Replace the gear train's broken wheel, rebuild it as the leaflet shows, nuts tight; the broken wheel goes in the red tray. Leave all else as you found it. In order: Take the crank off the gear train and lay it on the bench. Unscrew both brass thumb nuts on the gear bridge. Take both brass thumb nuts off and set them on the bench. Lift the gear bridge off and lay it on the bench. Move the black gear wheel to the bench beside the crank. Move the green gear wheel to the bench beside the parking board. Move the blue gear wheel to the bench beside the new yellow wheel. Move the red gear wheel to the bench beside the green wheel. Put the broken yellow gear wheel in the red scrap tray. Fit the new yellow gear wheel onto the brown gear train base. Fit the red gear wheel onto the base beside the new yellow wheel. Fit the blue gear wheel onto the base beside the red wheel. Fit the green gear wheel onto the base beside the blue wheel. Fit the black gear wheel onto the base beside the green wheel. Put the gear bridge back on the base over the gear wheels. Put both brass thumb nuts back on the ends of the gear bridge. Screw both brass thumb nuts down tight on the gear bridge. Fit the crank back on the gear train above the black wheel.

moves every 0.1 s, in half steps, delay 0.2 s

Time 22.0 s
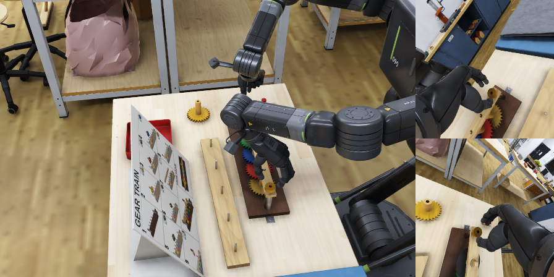C545 R530739543500600500522500598038t515520624i523573625m506574625r490540566l478539560e562661578 L541739451500600500408500539037t515479624i524427625m506427625r490460566l478461560e581671425

R502528501 L503528499
R502524501 L503524499
R503520499 L503518499
R502510501 L502508501
R502502501 L502502501
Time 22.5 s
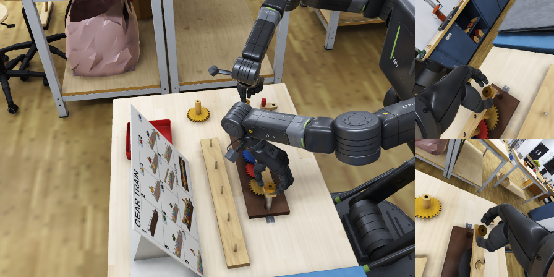C545 R530746543501600500523500597038t515520624i523573625m506574625r490540566l478539560e562666577 L541746451500600500408500539037t515479624i524427625m506427625r490460566l478461560e581675425

hold
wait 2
Rt500504500i500495500m500495500 Lt500495500i500505500m500505500
R502498501500498500500t500510500i500490500m500490500 Lt500490500i500510500m500510500
Rt500510500i500489500m500489500 Lt500489500i500511500m500511500
Rt500501500i500501500m500499500 Lt500498500i500501500m500501500r500500499l501500499
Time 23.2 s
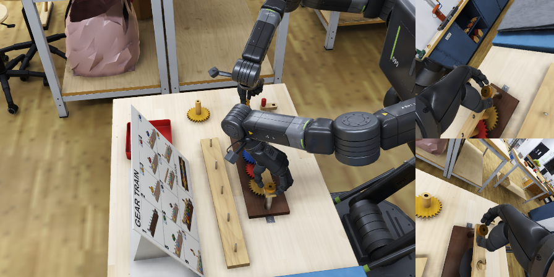C545 R530746543501600500522500597030t515524624i523569625m506569625r490540566l478539560e562666577 L541746451499600500408500539029t515475624i524431625m506431625r490460566l478461560e581675425

Rt501506499i500499499m500498499r500500499l501500499 Lt501490497i499503499m500504498r500500498l501500498
R503498499499494502500t502517495i499494498m499494497r500500497l501500497 L502498501500494500500t502479493i498508497m500509496r500500497l501500497
R502498501499454502500t503526491i498487496m499488495e503478508 L502498501500454500500t503474490i498512496m500512495r500500497
R501498503500408500500t502524491r500500497 L504498502500408500500t502476491r500500497l500500497e510516480
R503496504502380501500t502525491i498487496m500486495r500500497l501501497 L504496500502378501500t502475491i499513496m499514495r500500497
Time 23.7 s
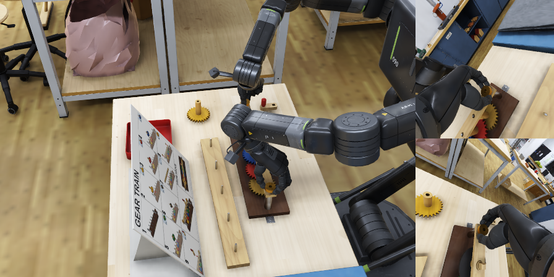C545 R530746542500600500512500599021t516529624i523564625m506566624r490540563l479539557e562665578 L541746451500600500404500530021t516470623i523435625m506434625r490460564l479461557e581676425

R503496504500374500500t501525491i499488497m500488496e518476567 L504496502502372501500r500500497l501500498e528514440
R503496504500372500500t500525491r500500497 L504498502500372500500r500500497l501499498
R501498503500372500500r500501497l500500498e532494597 L501498503500374500500l500499498e554504415
R501498503500372500500e542512613 L501498503500372500500i498511497r500499497l500500498
R501498503498372499500r500501498l500500498e556530626 L499496502500372500500l500500498
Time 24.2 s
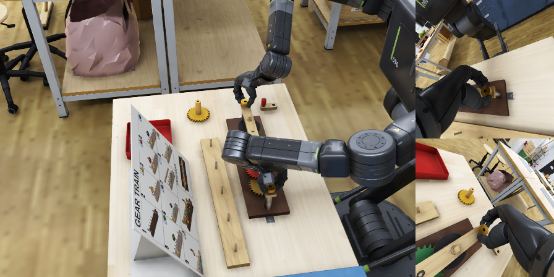C545 R530746542500600500414500552020t517529624i524563625m505565625r490541559l479540554e566658593 L542746451500600499434499425020t516470624i524436625m505434625r490460559l479460554e589679410

R500498504497372501500 L499498502500374500500
R500498504497374501500t499525490r499501498l500501499e559496588 L500498500501374503500e579478421
R500498504499386502500 L500498500501386503500i498512496r499499499l500499499
R501500503500402500500e522462518 L500498500501404503500
R499500502498414499500t498525491r500501499l500501499 L497498501499416502500e531452478
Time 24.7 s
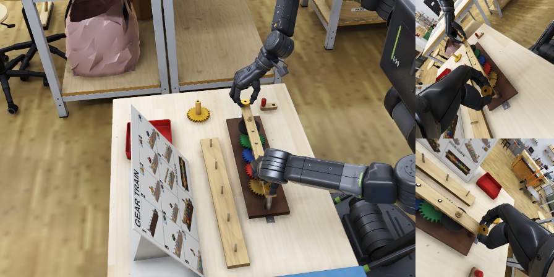C545 R530746542500600500407500462019t517530624i524563625m505565625r490542557l479541552e579660616 L542746451501600499521499402020t516470624i524436625m505434625r490459557l479460552e607675391

R499498502498436499500 L497498501502434501500t500475490r500498499l500499499
R498498504497456501500e492452467 L498498499502454501500e507460499
R496498503499468502500e496486487 L498498499500466500500
R495498502500470500500 L498498499498470499500
R497498501500470500500 L498498499498470499500e502488501
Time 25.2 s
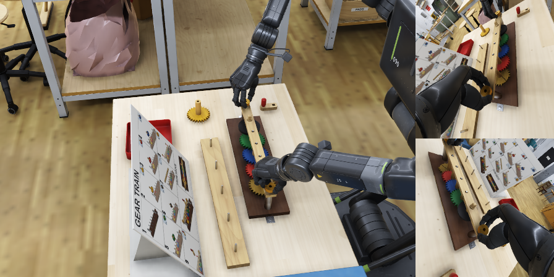C545 R530746543500600500438500421020t516529624i524563625m505565625r490542556l478542551e579648612 L542746451501600500566500425020t516470624i524437625m505435625r490457556l478458551e611665388

R497498501498470499500e513570542 L498498499500470500500e507504495
R497498501498470499500 L498498499499468502500e507514495
R497498501500468500500e508568529 L498498499500468500500e507520495
R497498501500454500500e504578518 L498498499498456499500e509538491
R497498501500436500500e497586505 L499498497498436499500
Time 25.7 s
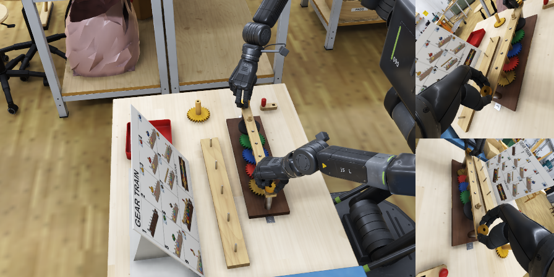C545 R530746543500600500460500408020t516529624i524563625m505565625r490542556l478542551e581662619 L542746452500600500583500445020t515470624i524437625m505435625r490457556l478458550e612666387

R497498501498422499500 L499498497498420499500
R497498501498408499500 L498498499500406500500
R496498500498390499500e450534430 L499498497500390500500
R496498498498378499500 L499498497499378502500
R496496498500372500500e438514391 L499498497497372501500
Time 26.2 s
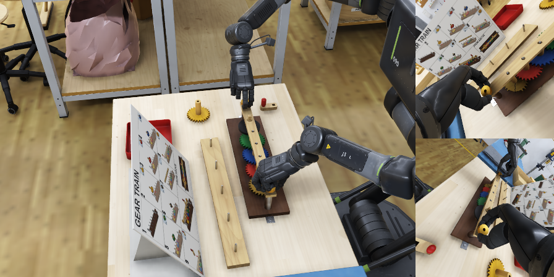C545 R530746543500600500527500404020t516530624i524563625m505565625r490542556l478542551e576677614 L542746452501600501600499509020t515470624i524437625m505434625r490457556l478458550e608674390

R497496496500372500500t498524491r500501500 L499498497498372499500
R499496497500372500500e451494379 L500498496498372499500e427526584
R500496496501372498500 L502498496498370499500e435512586
R500496496503374499500 L504498497499372497500e439476586
R502496496502372501500 L504498497499372497500e447446583
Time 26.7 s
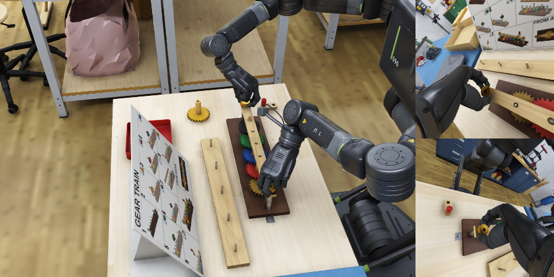C545 R530746543500600499597500478020t515530624i524563625m505566625r490543556l478542551e564677588 L541746452500600501539499592020t514471624i524437625m505435625r490457556l478458550e590680408

R502496496502372501500 L505498498499374497500e455432582
R502496496502402501500 L505496498500402500500e469448563
R504496497503448499500 L504496500500448500500
R504496497
Rt499524491m500486494
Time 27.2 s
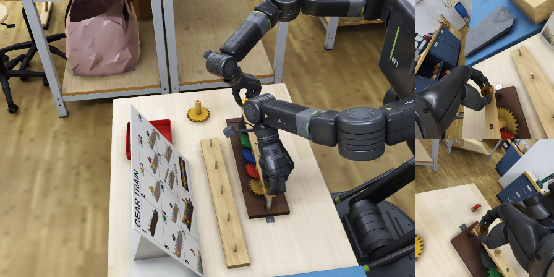C545 R529746543500600500580500560020t515530624i524563625m505566625r490543556l478542551e561674577 L541746451500600500455500589020t514471624i524437625m505435625r490457556l478458550e581669424

hold
Rt499517494i498492497m500490496 Lt502481494i498507498m500510496
Rt500505499i500498499m500497499 Lt500494499i499502500m500503499
Rt500499500i500501500m500501500 L504498500500500500500t500501500i500499500m500499500
Rt500499500i500501500m500501500 Lt499501500
R503496499500510500500t499499500i500502500m500502500 L504498500502512501500t500501500i500498500m500498500
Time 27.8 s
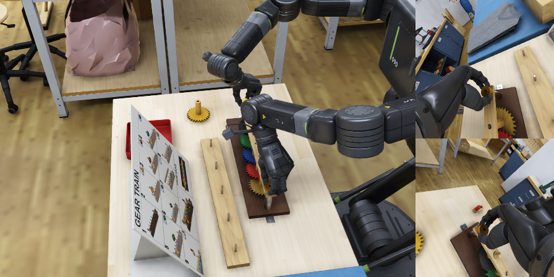C545 R529746543501600500580499560021t515529624i524564625m506567625r490543556l478542551e561674576 L541746451500600500454500589022t515472624i524436625m505434625r490457556l478458550e581669424

R503498499500552500500t499498500i500502500m500502500 L503498499502556501500t500502500i500498500m500497500
R503498499501596503500t499494500i500507500m500506500r500499502l500499501e504518524 L501498498502598501500t500506500i500493500m500494500r500501502l500501501e517468470
R504498502502622501500t500494500i499507500r500497503l500499504 L502498501500622500500t500506500m500496500r500502504l500501503
R504496502500628500500m501502500r500497505l500499503e514510567 L502496501500628500500m501498500r500503505l501502506
R504498502498628499500i500501500r500499506l501499505 L502498501500626500500t500501500r500502506l501501504e541466436
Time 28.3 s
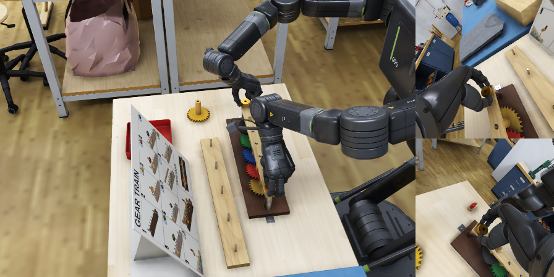C545 R530746542500600500597500523032t514524624i524570625m506572625r490542557l478541551e562677581 L541746451500600501495499600032t515477624i524431625m505429625r490457557l478459551e584664419

R502498501499628502500i500499500r500500505l500500503 L502496501500626500500i499499500m501500500r500500504
R502498501500626500500r500499503l500500503 L504498502502626501500t500499500r500499504l500500502e564496411
R502498501500628500500r500500502l500500502e555494614 L504498500502628501500r500500502e583522401
R502498501499628502500r500500502 L503498499502628501500r500500502
R503496499499624502500e562472596 L499496497501622503500l500500502
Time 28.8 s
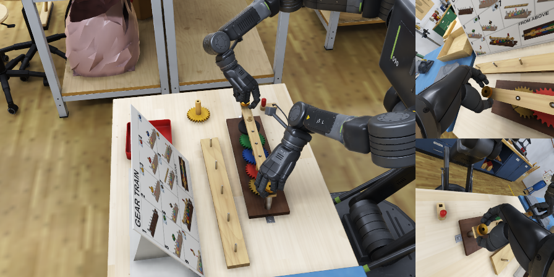C545 R530746543501600501567500426036t515521624i524572625m507572625r490540564l478540557e570677605 L541746452502600500585499552036t515479624i524428625m507428625r490459564l478460557e598661400

R504496500497608501500l501500501 L499496497501606503500r500500501
R504496500497590501500 L501498498502588501500
R502498501499576502500l500499501e526456529 L500498500503576499500l501501501
R502500501499566502500l500499501 L498498499503564499500
R502498501499552502500 L497496496502550501500e486458524
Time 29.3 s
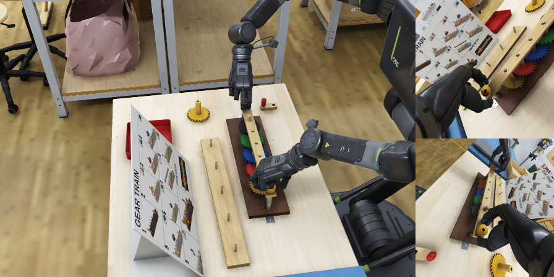C545 R530746543501600500482500402036t515521624i524572625m507572625r490540566l479540559e581669621 L542746451501600499594498465036t515479624i523428625m507428625r490459566l478460559e608657392

R504498502500542500500 L499496497501540503500e498494504
R503496499500538500500 L500496500501538503500
R504496497500538500500e500480496 L502498501500540500500e518562469
R504498497500538500500e502508505 L503498499500540500500
R502500501500542500500 L504498497500542500500
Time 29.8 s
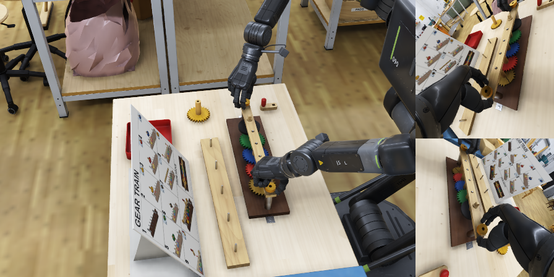C545 R530746543500600500444500417036t515521624i524572625m507572625r490540566l479539560e581660620 L541746451500600499572499431036t515479624i523428625m507428625r490459566l479461560e608657392

R502498501500558500500e505544512 L502496501500556500500e504534493
R501498503502572501500 L502498501500572500500e483558507
R499498502502586501500 L499498502502584501500
R498498499501600503500 L501500498500600500500
R499496497499614502500e452526440 L501498498500614500500e431532562
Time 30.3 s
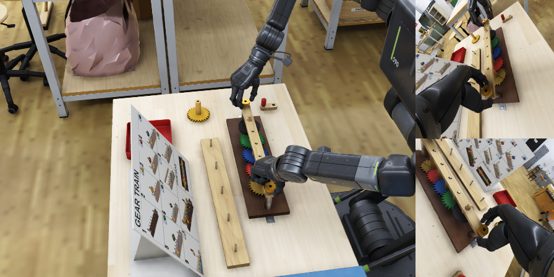C545 R530746543500600500413500451036t515521624i524572625m507572625r490540566l479539560e581668621 L541745451500600499533499406036t515479624i523428625m507428625r490459566l479461560e607671391

R500496500501624503500 L504498502500626500500
R500496500502628501500e438520404 L501498503500628500500e418512593
R504500500503628499500 L503500504500628500500
R503498499503628499500e452528398 L502498501498628499500e432498600
R505498498503628499500e461514400 L503496499497630501500
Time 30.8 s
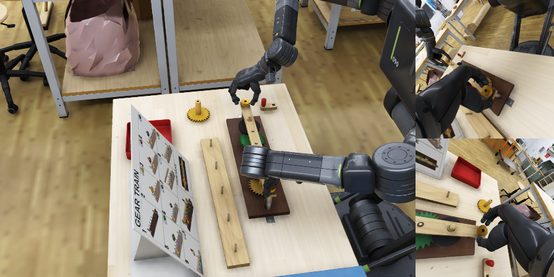C545 R529746543499600499411500545036t515521624i524572625m507572625r490540566l479539560e569675603 L541746451499600500440500420036t515479624i523428625m507428625r490459566l479461560e590677408

R505498498501628498500e465474400 L501496498496630503500
R505498498501628498500e471448401 L501496498497628501500
R503496499503622499500e482444415 L503498499496620500500
R501494498500582500500 L501496498496582500500
R501494498500538500500
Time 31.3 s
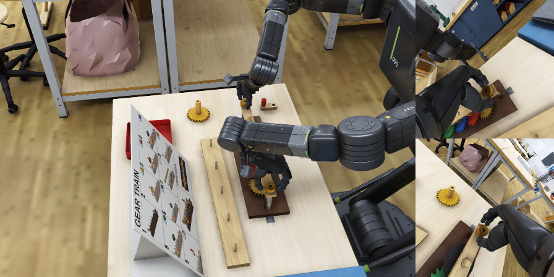C545 R530746543500600500497500600036t515521624i524572625m507572625r490540566l479539560e562670581 L542746451500600502401500514036t515479624i523428625m507428625r490460566l479461560e581674425

hold
L500496500499500502500
hold
hold
R502498501
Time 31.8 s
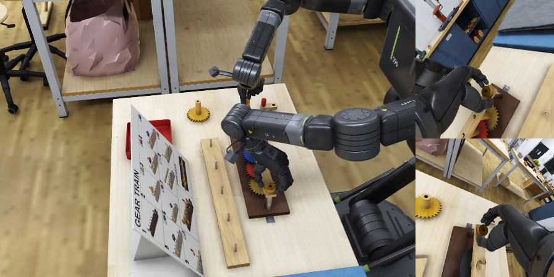C545 R530746543500600501523499597036t515521624i524572625m507572625r490540566l479539560e562669578 L541746451500600500408500539036t515479624i523428625m507428625r490459566l479461560e580673426

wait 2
R502498501500498500500t500505500i500494500m500494500 Lt500495500i500505500m500506500
Rt500510500i500489500m500489500 Lt500489500i500510500m500511500
Rt500508500i500492500m500492500 Lt500494500i500506500m500505500
Rt501505499i500498499m500498499l500500499 Lt500495499i500501500m500502499l500500499
Rt502512497i499497498m499495497r500500497l501500498 Lt501488497i499502499m499505497r500500497l500500498
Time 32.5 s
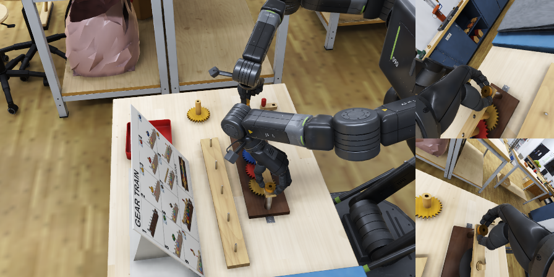C545 R530746543500600501522499598024t515527624i524564626m507566626r490540566l479539560e562669578 L541746451500600500408500539024t515473625i523435625m507434626r490459566l479461560e580673426

R503498499500494500500t502519494i499493497m499491495l501500497 L502500501500492500500t502481494i499507498m499509496l500500497
R502498501500454500500t502519494r500500497e504478511 L502498501500454500500r500500497
R502498501500408500500t502519494i499491498m500489496r500500497l501500497 L503498499500408500500t502481494i499509497m500512496r500500497l501499497
R503496504500380500500t500515496i499493499m500491497r500500497 L504498500500380500500t500488497i499506498m500509497r500500497
R503496504500374500500t500518495i499493498m500490497r500500497l500500498e519460561 L503498499500374500500r500500497l501499498e530512439
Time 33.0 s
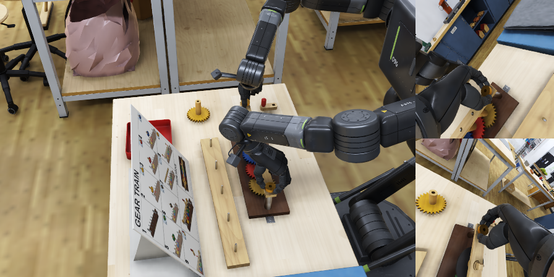C545 R530746542500600501483500599020t516529624i524563625m506565625r490540562l479539556e562666581 L541746451500600500400500501021t516470624i523435625m506434625r490460562l479460556e581675425

R501498503500374500500t500519494i499493498r500500497l500500498 L502498501500372500500t501485496i499506499m500509497r500500497l500500498
R501498503500374500500t500520494l500500498 L502498501499372502500t501483494i499507498m499510496l500500498
R501498503498374499500r500501498l500501498e544496605 L500498500499372502500t502481494i499509498m499511496r500499497l500500498e566496403
R501498503498372499500e555518619 L500498500499372502500l500499498
R501498503498374499500 L499498502502374501500m500512496
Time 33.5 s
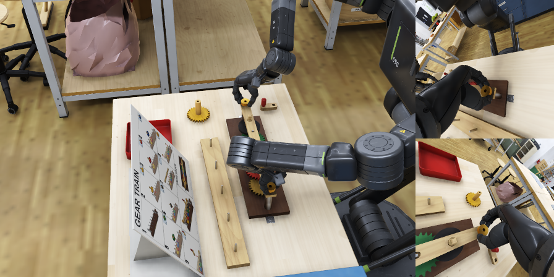C545 R530746542500600500409500542020t516529624i524563625m506565625r491540558l479539553e569659599 L542746451500600499443499418021t515470624i523435625m506434625r491459558l479460553e592676406

R500500504497374501500t499519494r499501499l500501499 L499498502501374503500t501482494r499499499e579478423
R500498504497390501500 L500498500501390503500
R501500503498406499500 L498498499501406503500e547460463
R499500502498420499500t498519494m500490496r500501499l500501499 L498498499501418503500t499481494m499511496r500498499l500499499
R499500502498436499500e494436468 L498498499499434502500
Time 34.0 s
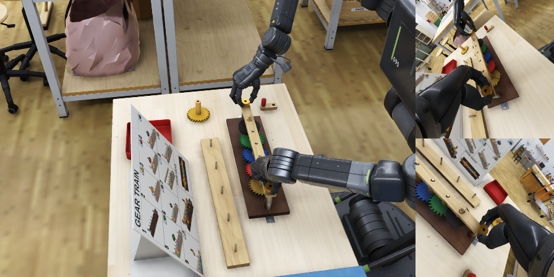C545 R530746543500600500414500449020t516529624i524564625m506565625r490541557l478541552e580658617 L542746451501600499535499406021t517471624i524435625m506435625r490458556l479459551e608670390

R498500504498454499500e489448463 L498498499500454500500
R496498503500466500500e493474479 L498498499500466500500e496458509
R497500501499470502500 L498498499499470502500
R497500501499470502500 L498498499497470501500e496468509
R497498501500470500500 L498498499497470501500e498490504
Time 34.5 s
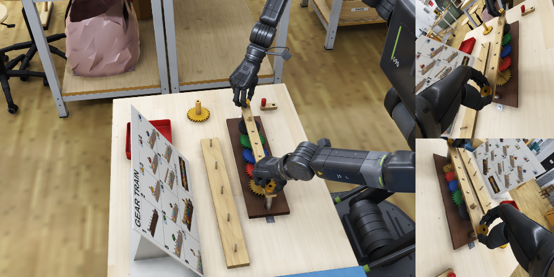C545 R530746543500600500442500419020t515529624i524563625m506565625r490542556l478542551e579649613 L542746451501600500570500429021t516471624i524436625m506435625r490457556l478458550e610660390

R497498501500468500500e511572537 L498498499498470499500
R497498501500468500500 L499498497500470500500e505512494
R497498501500458500500e506576519 L499500497498458499500e511540483
R498498499500440500500e497582505 L499500497497440501500e510562485
R497498501498426499500 L497498496497424501500t499487496i499504498m500507497
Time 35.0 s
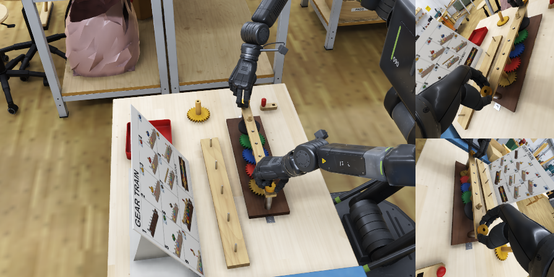C545 R530746543500600500466500406020t516529624i524563625m506565625r490542556l478542551e581664620 L542746452501600500587499450020t515471624i523436625m506435625r490457556l478458550e611661389

R497498501498412499500 L497498496499412502500t499486496i499505498
R497498501500394500500t498519493r500501499e453534437 L497498496500394500500t499483495i499506498m500509497
R498498499500380500500 L497498496500380500500t500481494i499507498m500510496
R498498499500374500500e438516395 L497498496498372499500t500480493i499508498e420518570
R499498497500372500500 L500498496497372501500i499507498
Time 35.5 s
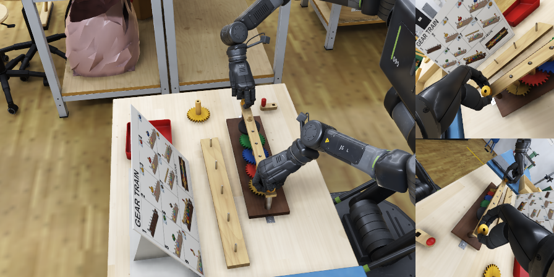C545 R530746543500600500542500409020t516529624i524563625m506566625r490543556l478542551e573677610 L541745452501600501597499526021t515472624i523436625m506435625r490457556l478458550e604671393

R499496497501370498500e448498380 L500498496497372501500e428522587
R499496497501370498500 L502498496498370499500
R499496497503372499500e471486396 L504498497499372497500e442506585
R502496496502374501500 L504498497499374497500e449468584
R502496496502370501500 L504498497499372497500e452444588
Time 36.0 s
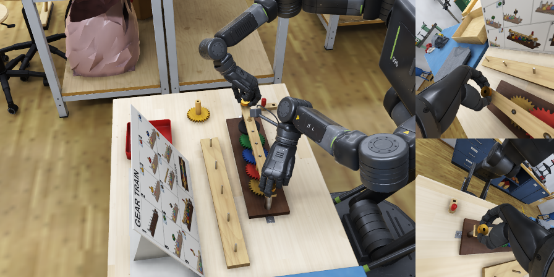C545 R530746543501600499600499494020t515530623i524564625m506566625r490543556l478542551e563677585 L541746451499600501523499597021t513472624i523437624m507435625r490457556l478458550e588677412

R504496497502392501500t497518494 L504496500498392499500t503479494e470454565
R503496499504438500500 L504496500500436500500
R503496499502478501500
R504496497502496501500
hold
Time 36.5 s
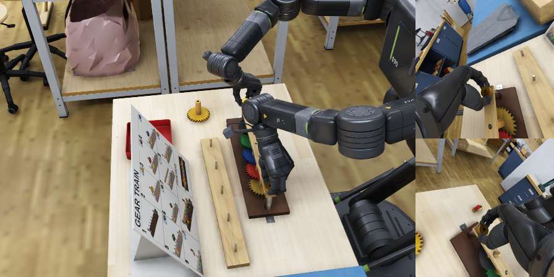C545 R530746543501600500580499560020t514529623i524564625m506566625r490543556l478542551e561673576 L541745451499600500454499589021t513471624i523437625m507434625r490457556l478458550e581669424

Rt499515496i498494499m500491497 Lt503483495i499505498m499508497
Rt499506499i499498500m500496499 Lt501494498i500502499m500503499
Rt500499500i500501500m500501500 Lt500501500i500499500m500499500
Rm500501500 Lt499501500
R503498499500506500500t500499500i500502500m500502500 L503498499500506500500t499502500i500498500m500498500
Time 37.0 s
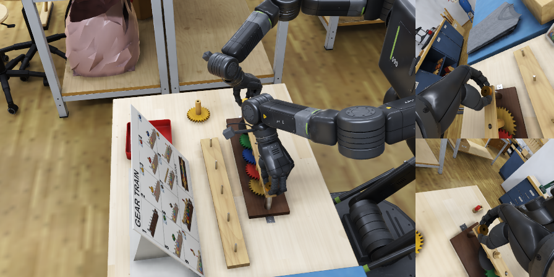C545 R530746543500600500580500560023t515528624i524565625m506567626r490543556l478542551e561673576 L541745451500600501454499589024t514473624i524435625m507433625r490457556l478458550e581669424

R503498499500544500500t499498500i500502500m500502500 L501498498500542500500t499502500i500498500m500498500
R502498501500588500500t499495500i500505500m500505500r500500501l500500501 L501498498500588500500t499505500i500495500m500495500r500501501l500500501e511472479
R502498501502618501500t500495500i500506500r500499504l500498504e510522543 L502498501500618500500t500505500i500495501r500502504l500502503
R501496503502626501500r500497505l500499503 L504498502500626500500t501505500i500496501r500501503l501503504
R502496501500628500500r500498506l501498505e524508586 L502496501500628500500t501501500i500497500r500502506l500501504e540464437
R504498502500628500500i499500500r500499503l501500503 L503498499500628500500r500501504l500501503
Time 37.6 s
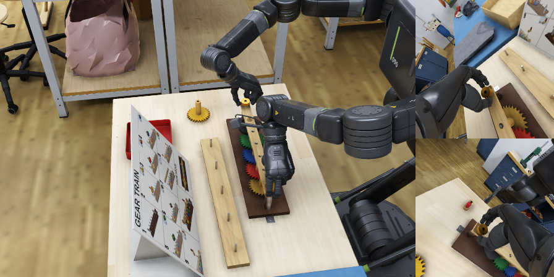C545 R530746542500600500600500506034t514523624i524571625m506572626r490542558l478541553e563677584 L541746451500600501511499599034t514479624i524430625m507428625r490458558l478459552e585663417

R504498502500630500500m500499500r500500502l500500503e544494614 L503498499500628500500i500499500r500500504l500500502e564492411
R502498501499628502500r500500502l500500502 L504498502502626501500r500500503l501500502
R502498501499628502500e561482611 L503498499502628501500e587522407
R503498499499626502500r500500502 L501498498502626501500r500500502l500500502
R502496501499610502500r500500502l501500501e554470576 L500498496502610501500r500500502l500500502
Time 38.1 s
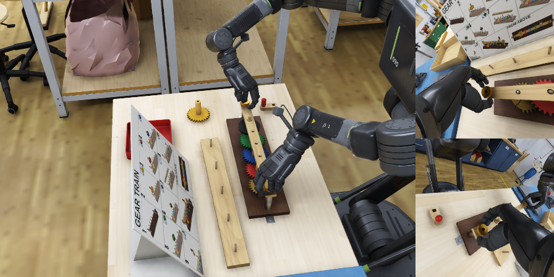C545 R530746543500600501553500415035t515522624i523572625m506572626r490540563l478540558e573676609 L541746451501600500593499537036t514479624i524428625m507428625r490459564l479460557e601661397

R503496499497590501500r500500502 L499496497502588501500
R502498501499576502500e525458530 L500498500502574501500r500501501e509462500
R502500501499568502500l500499501 L500498500502566501500l500501501
R503498499499556502500 L498496499502554501500e489450521
R504498500500546500500 L497494496502544501500e496484507
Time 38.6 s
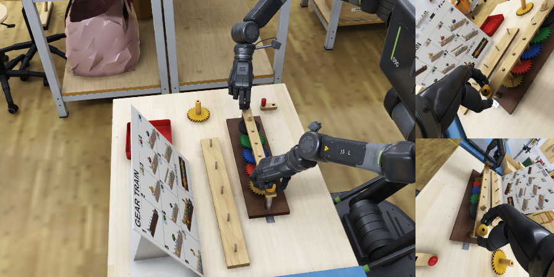C545 R530746543500600500473501404035t515522624i523572625m506572626r490540566l479540559e581667621 L542746451501600499590498457036t514479624i524428625m507428625r490460566l478460559e608655392

R504496500500540500500 L498496499502540501500
R503496499500540500500e502478496 L500498500502542501500e513560473
R503498499500540500500e504506506 L503500499500542500500
R503498499500544500500e508532515 L504498497500544500500e505542485
R502498501500558500500 L502496501500558500500e502562492
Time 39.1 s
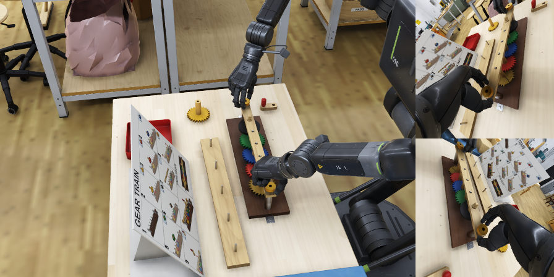C545 R530746543500600500440500420035t515522624i523572625m506572626r490540566l479539560e582661621 L541745451501600500568499427036t514479624i524428625m507428625r490460566l478461560e609660390

R499498502500574500500e498542504 L501496503500572500500
R497498501501586503500 L503500499500584500500
R500498500501600503500 L503500499502600501500e448538541
R500496500501616503500 L502498501502616501500
R500496500502626501500e439522416 L501498503502626501500
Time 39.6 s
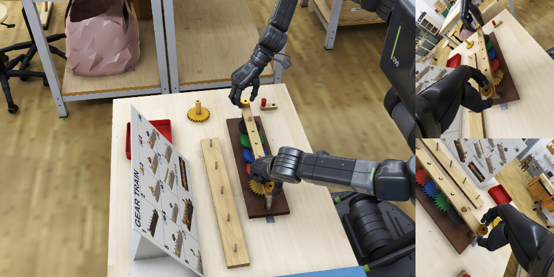C545 R530746543500600500406500465035t515522624i523572625m506572626r490540566l479539560e580670620 L541745451500600499519499402036t514479624i524428625m507428625r490460566l478461560e605673393

R501498498502628501500e436518403 L502498501500628500500
R503498499502628501500 L502498501497628501500
R504500500503628499500e453530401 L502498501497628501500e433500598
R504498500501628498500e460512402 L502498501497628501500
R505498498501626498500e465474400 L503496499497628501500
